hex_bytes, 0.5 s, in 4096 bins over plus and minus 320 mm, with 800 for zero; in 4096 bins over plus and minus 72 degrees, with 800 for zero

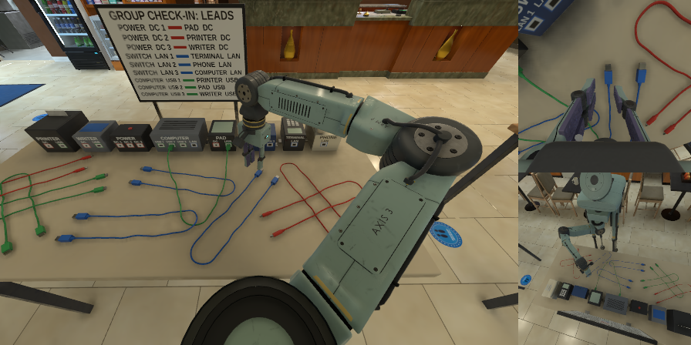R -15 427 464, 0 100 1, 81 1 -58, 31. Base. Head 0 46. Camera 1294, 0 72 70, 100 0 0

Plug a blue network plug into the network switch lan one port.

81582E7FF7F57FD80CBE1800800800800800
